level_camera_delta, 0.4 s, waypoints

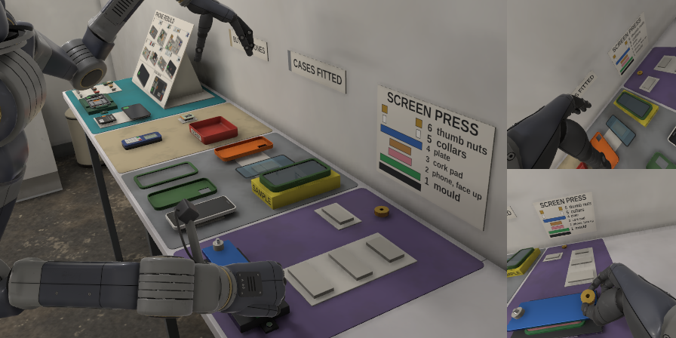R -42 539 685, -6 71 70, 100 0 9, 12, tips 16 29 124, 16 67 125, 7 45 63, -10 43 56, -22 42 51. L -94 298 1210, 0 100 -1, -99 0 -14, 96, tips 15 12 123, 21 -106 124, 4 -106 125, -13 -107 122, -28 -104 102. Base. Camera 610, -4 44 90, 100 9 0

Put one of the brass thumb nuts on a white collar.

R498501502500532500488t502515496i502484496m500500500r500500500l500500500 L500500500500500500500 B500500500
